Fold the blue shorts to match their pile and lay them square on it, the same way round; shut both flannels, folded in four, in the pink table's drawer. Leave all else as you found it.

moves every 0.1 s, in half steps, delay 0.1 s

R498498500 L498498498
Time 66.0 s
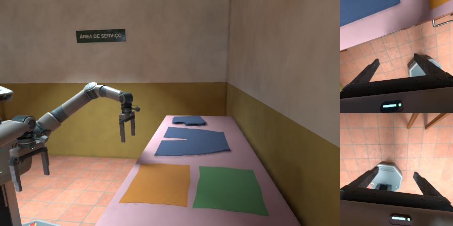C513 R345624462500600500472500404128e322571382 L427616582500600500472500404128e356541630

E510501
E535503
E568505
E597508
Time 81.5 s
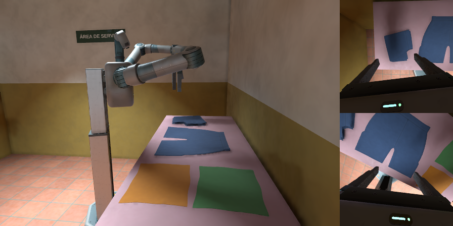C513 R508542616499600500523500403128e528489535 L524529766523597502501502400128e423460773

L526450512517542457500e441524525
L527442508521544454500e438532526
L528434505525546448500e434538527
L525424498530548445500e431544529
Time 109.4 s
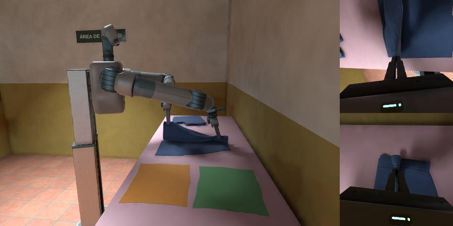C513 R582624604532592521491525404008e529541516 L493600616502597525491525404005e488527686

B494482500
hold
R499498506498500500500
R497498503
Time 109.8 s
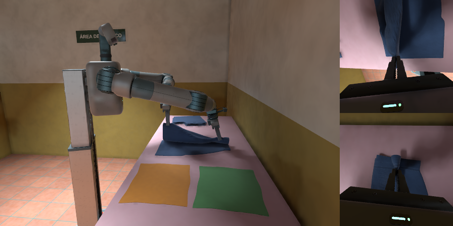C513 R582625598532592521491525404008e528541508 L492601610502597525491525404005e487527677

hold
hold
hold
hold
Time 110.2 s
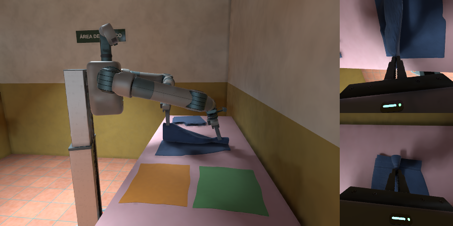C513 R582625598532592521491525404008e528541508 L492601610502597525491525404005e487527677

hold
hold
R498498500502500499500 L494502490502500499500e508498484
R497498497504498499500 L493508480504500499500e518488467
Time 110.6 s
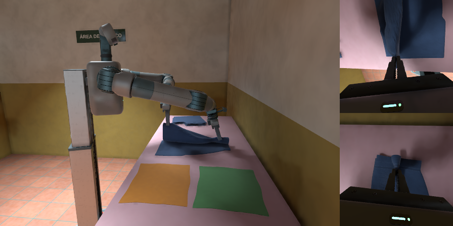C513 R582625598532592521491525404008e528541507 L492601610502597525491525404005e487527677

R497498495508498500500 L488514464509500498500e532480444
R495500495513496499500 L486520455513500499500e539484427
R498500493515496500500 L484524449515502500500e542488407
R498500493515496498500 L484528449515502498500e540484405
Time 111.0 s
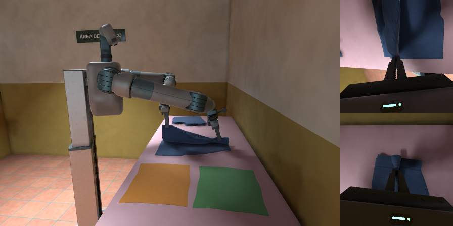C513 R581625598532591526492529405008e528542505 L491603605502595530491530405005e492524669

R497502495515496498500 L484530449515500498500e535496402
R497504495515496500500 L483532451513500497500e528506404
R495504497515496500500 L485532451513500499500e524504403
R495504497515496500500 L485534453513500499500e522496404
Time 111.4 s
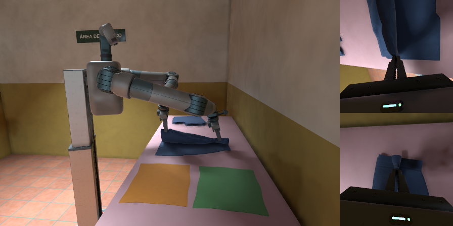C513 R581626597531589534495537407008e527544499 L489609596504593538491538408005e498523653

R495504497515494500500 L484536455513500499500e517500405
R497506495515494500500 L482536456515500498500e513516408
R497510495515494500500 L484538457515500498500
R495510497515494500500 L484540457513502497500
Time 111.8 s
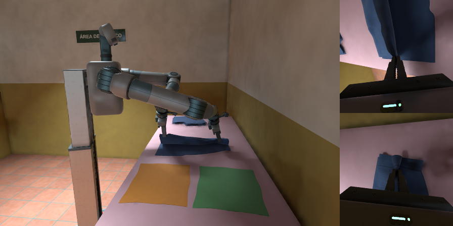C513 R581627596530585542498545411008e526547493 L487615589504589545492545411005e501524637

R495510497515494500500 L485542459513500499500
R495510495515494500500 L485542461513500499500
R495512495515494500500 L486546464513500499500
R498512493515494500500 L488546466513500497500
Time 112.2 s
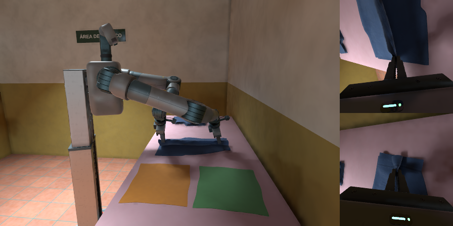C513 R580629595529582550501552415008e524550489 L485622582505585552492553415005e501530623

R496512491513494499500 L491546469513500499500
R496512493513496499500 L492542473511500499500
R498508493511496499500 L493536480508500500500e487542462
R497506495 L493528486506502500500e487540476
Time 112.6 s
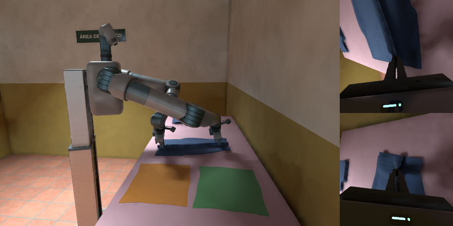C513 R580631594527577557503559419006e522553485 L484630577506581559492559419005e499537612

R499502498 Le491532494
hold
hold
R498498501
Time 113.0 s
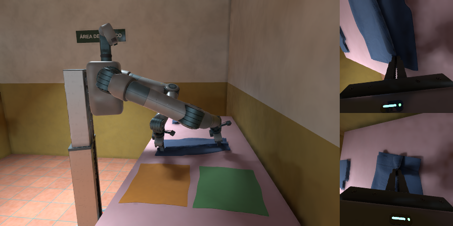C513 R580632593526576559504560420006e521555483 L483633575506579560492561421005e498543609

hold
hold
R495498503500500500505 L500498500500500500507
R493496502500500500515 L502498500500500500517
R492496500 L502496499
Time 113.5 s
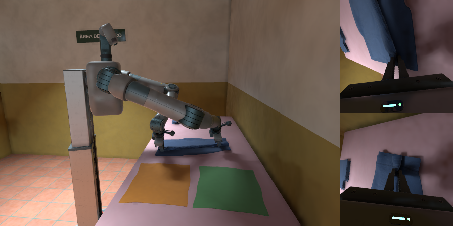C513 R580632593526576559504561420021e521555483 L483633575506579560492561421022e498543609

R490494498500500500508 L500494498498500500508
R493490496 L499490496
R493488494500500500506 L498490493500500500506
R492484492 L498484491
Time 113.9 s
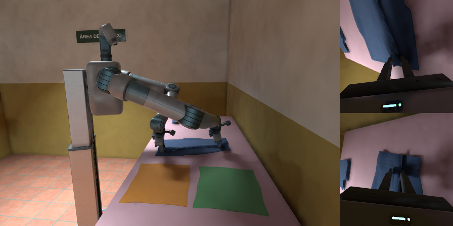C513 R579631592526576559504561421035e521555482 L484632574506580560492560421036e498542608

R491480487500500500506 L497480487500500500506
R488472481 L497472481
R486462474500500500506 L494462474500498500506
R481452468 L494452468
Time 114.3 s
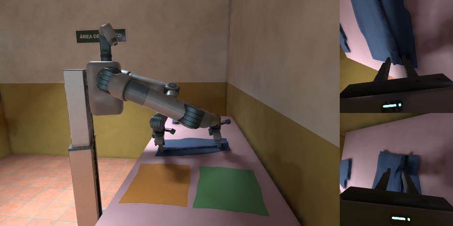C513 R578628590526576559504561421047e521553479 L484629572506580560492560421048e498541607

R479446460 L493444461500500500500
R478442457 L492440457
R478442457 L494440457
R479448462 L493446461
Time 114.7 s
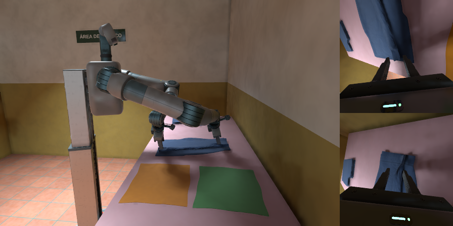C513 R575620583527576559504561421047e520549471 L483620565506580560492560421048e498537602

R481458470500500500503 L493456469500500500503e497490479
R486472482 L496470483e497500487
hold
hold
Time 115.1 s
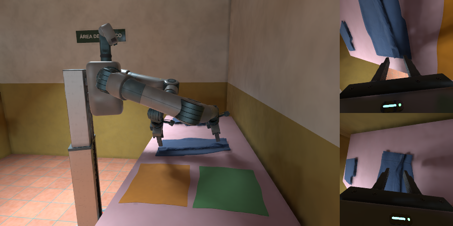C513 R573614578527576559504561421050e518545464 L483613560506580560492560421051e498534598

R498496501
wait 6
R497498503 L497498503
hold
hold
hold
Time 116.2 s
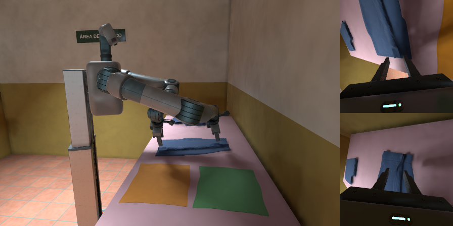C513 R573613578526576559504561421050e518545464 L483613560506580560492561421051e498534598

R495492495498496500503 L500488516496496499500e508478518
R493486488494494500506 L503478536492490498503e516454543
R491478479491490502500 L508462560486484499500e524418576
R489474477487486503503 L512452577480478497500e525402605
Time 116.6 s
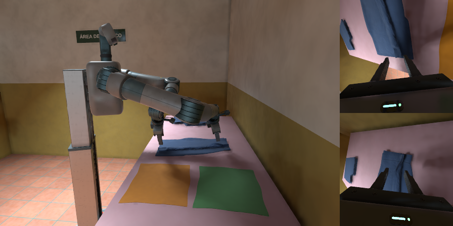C513 R572612577525577559506560420056e518544463 L483611563505581558495559419054e499531601

R487472476487484503500 L515444588478474499500
R485472478484484504504e508466500 L516442593478472499503
R484472480484484504500e509464504 L518446593478472499500
R484474484484482504504e510466509 L519452596476472498500
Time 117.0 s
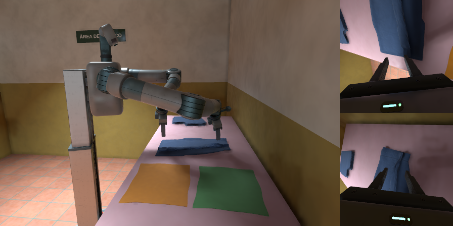C513 R571608573519582555511553416063e519539462 L486602577498588548507548413057e502517620

R483480485484482504500 L521460598476472498500
R480484489484480504506 L524466601476472498503
R479490495483478502500 L526476601476470496500
R476494498483474502506 L526484603479468495500
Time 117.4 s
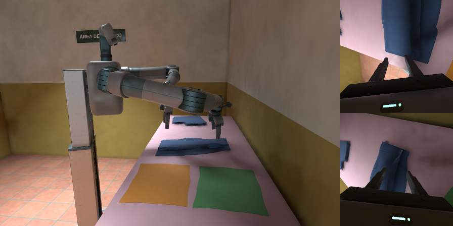C513 R568605571512586549519546414073e520533463 L490596593493594534522535409060e499511648

R472498505482470500500 L528492604481468493500
R466500512482466500506 L530496604484468492500
R458504518480462499500 L533498605486466490500
R452506525480462497507 L535498606486466488500
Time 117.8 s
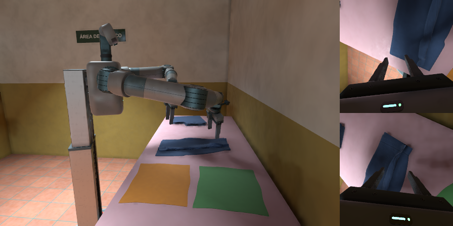C513 R564605571504591541534538414085e523531468 L495595610491597522540524411060e489510674

R447506532480460497500 L535498606486466488500
R442508535480460497507 L536498604486466490500
R439508538480460497500 L538498602486466490500e418504591
R436510540480462497506 L539498598488466491500
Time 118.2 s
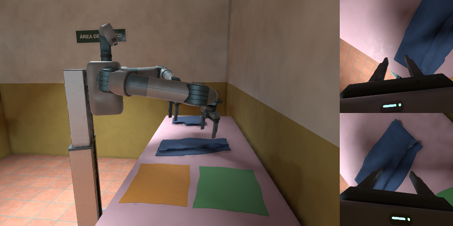C513 R555607576497595531554528420099e526529476 L502595627494599512558514419060e476511694

R436510540480462497500 L538498594488466489500
R437510536480462497505 L538500588488468489500
R440512534482460498500 L537500581488466491500
R441514531484460498504 L539498574490466491500
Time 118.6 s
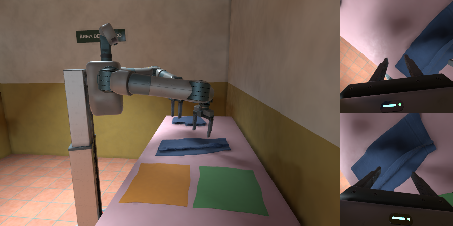C513 R545609583493598519571518432110e529528487 L508595643497600504573505431060e463512707

R443516529486460497500 L538498569493466494500
R446520528491460494503 L538502563497466495500
R446526526494458492500 L536506561500464498500
R447530524494458492503e502506548 L535510558500464498500
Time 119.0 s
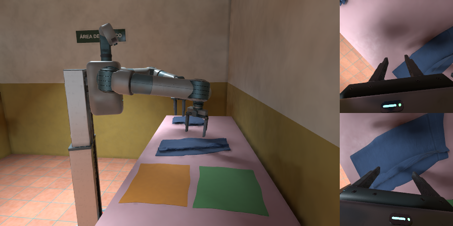C513 R536612588492599510585512449117e530528498 L515595655500600500585500447060e455513713

R446534526494458492500 L535512556500464500500
R446538526494458492503 L536514552500464500500e502506499
R446544526494458492500 L537516548500464500500
R447546524494458492503 L536518544502464499500
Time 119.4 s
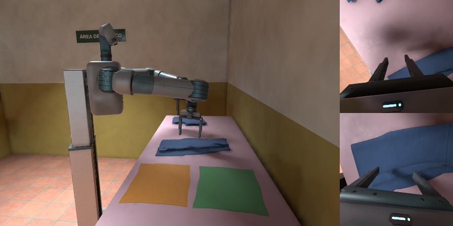C513 R528618593495600505595506471123e531529506 L521598664500600499594500466060e453515714

R449546522494460492500 L534518537502466499500
R454542519496464493500 L531516532502470499500
R461536515497470495500 L525514523500476498500
R468528511497478495500 L519510515500482498500
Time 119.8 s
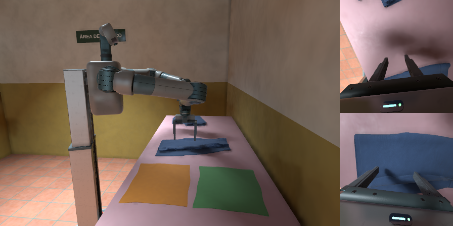C513 R520626597499600501600501492126e530532515 L527601671500600500599500484060e454516713

R480516505499486498500 L511506507500488500500
hold
hold
hold
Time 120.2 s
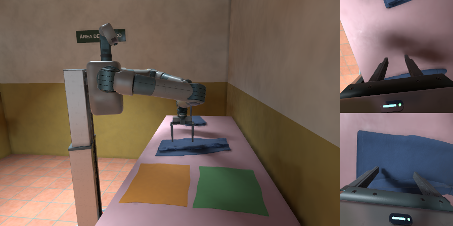C513 R517628598500600500600500500126e529534518 L529602672500600500600500490060e455517712

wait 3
R499500496 L499496496
R500500494
hold
L499496496
hold
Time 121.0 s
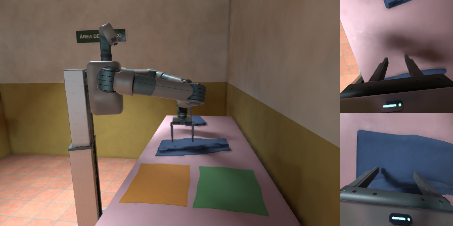C513 R517629597500600500600500500126e529534518 L529602672500600500600500491060e455517712

hold
R499504498
R499510498
R500520494
R500524492
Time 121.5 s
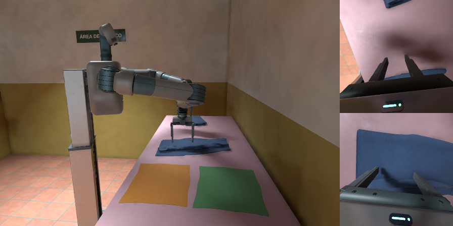C513 R517629597500600500600500500126e529535518 L529602672500600500600500491060e456517712

R500522484
R498516475
R496510468
R497504464
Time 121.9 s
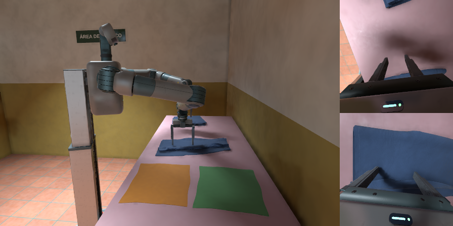C513 R517633595500600500600500500126e529537516 L529602672500600500600500491060e456517712

R497500462
R499498463
R499498463
R499498465
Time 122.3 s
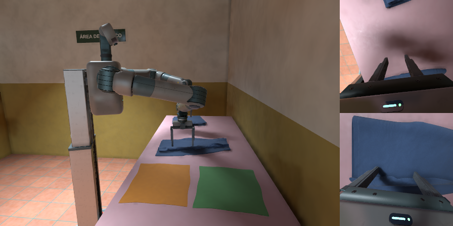C513 R517634590500600500600500500126e529537511 L529602672500600500600500491060e456517712

R499498465
R499498463
R499498463
R499500463
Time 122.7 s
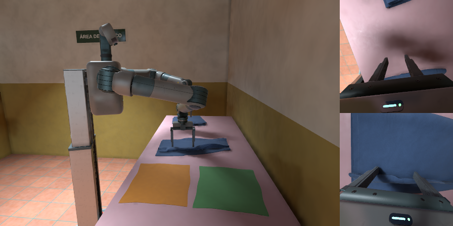C513 R517634584500600500600500501126e529536506 L529602672500600500600500491060e455517712

R498500467
R500498469
R500498473
R499498479
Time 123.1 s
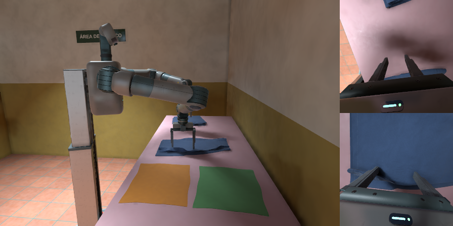C513 R517634579500600500600500500126e529536501 L529602672500600500600500491060e455517712

hold
hold
hold
hold
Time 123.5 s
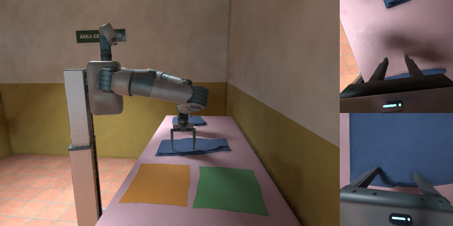C513 R517634576500600500600500500126e529536498 L529602672500600500600500491060e455517712

hold
R510490502500506500500
R523484508502512500500
R542478515502518500500
R557478520502524500500
R568482523500524500500
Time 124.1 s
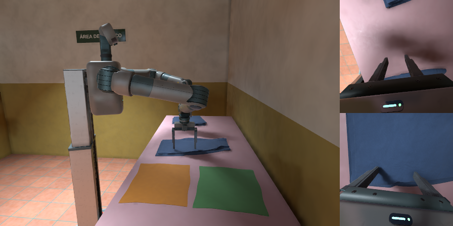C513 R520632578500600500600500495126e529535498 L529602672500600500600500491060e456517712

R575488523500524500500
R575494521500522498500
R578496519500522498500
R576498519500522498500
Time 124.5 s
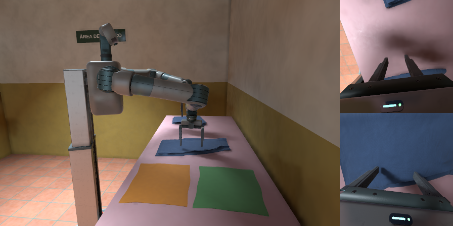C513 R532630582499600500598501481126e530534501 L529602672500600500600500491060e456517712

R576500517500522500500
R570506517
R562512516500510498500
R549516510500504498500e500506535
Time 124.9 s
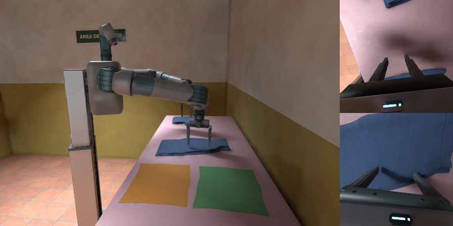C513 R545631585499600500595501470126e530535506 L529602672500600500600500491060e455517712

R535516507e500498531
R522510503e501490521
R510504500
hold
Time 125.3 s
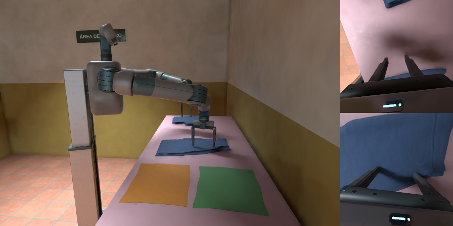C513 R552633587499600500595500468126e530534511 L529602672500600500600500491060e455517712

hold
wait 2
R499502498
hold
R499504498
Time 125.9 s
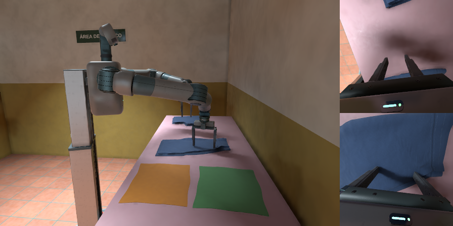C513 R553634587500600500595500468126e530534511 L529602672500600500600500491060e455517712

R499504498
hold
R499502498
R498502500
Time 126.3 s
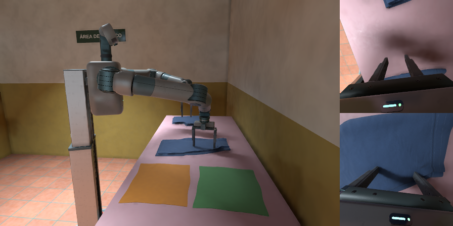C513 R553635587500600500595500468126e530534511 L529602672500600500600500491060e455517712

R498504500
hold
R499502498
R499502498
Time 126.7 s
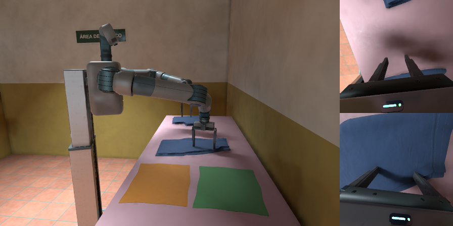C513 R553635587500600500595500468126e530535511 L529602672500600500600500491060e455517712

R497502495
R498502491
R497500487
R496500484
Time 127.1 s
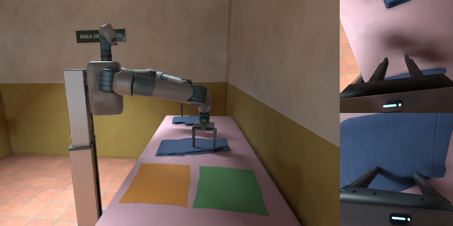C513 R553636587500600500595500468126e530535511 L529602672500600500600500491060e455517712

R496500483
R497502481
R499502481
R499500481
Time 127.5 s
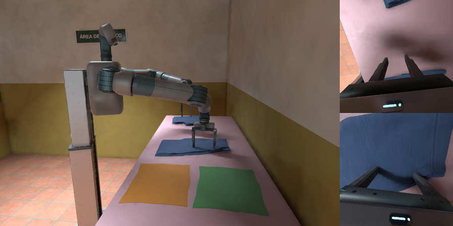C513 R552636585500600500595500468126e530535509 L529602672500600500600500491060e455517712

R499500481
R497502481
R497502481
R496502483
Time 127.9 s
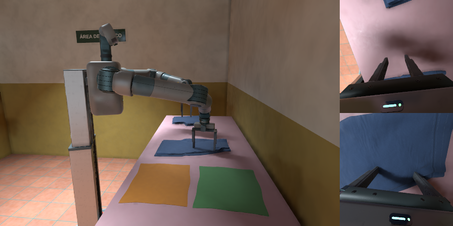C513 R552636582500600500595500468126e530535507 L529602672500600500600500491060e455517712

R498500485
hold
hold
hold
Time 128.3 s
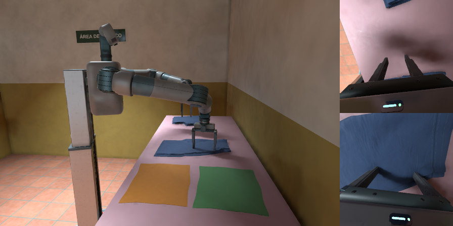C513 R552636580500600500595500468126e530535505 L529602672500600500600500491060e455517712

hold
R499494496 L499502481
R497486495500498500500 L500508465500500498503
R493478494500496500500 L500514442
R490470491500494500490 L502520426
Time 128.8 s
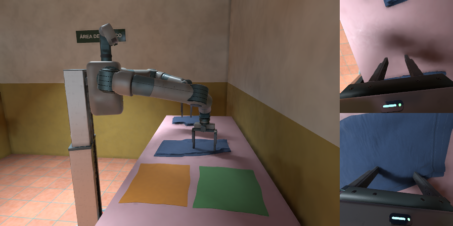C513 R552635580500600500595500468126e530534504 L529603670500600500600500491060e456518712

R484470488500492500493 L500524416e548508463
R477474484500492500487 L501526414e549510461
R464478479500490500500 L499526411e552514455
R453482474500490500480 L498528411
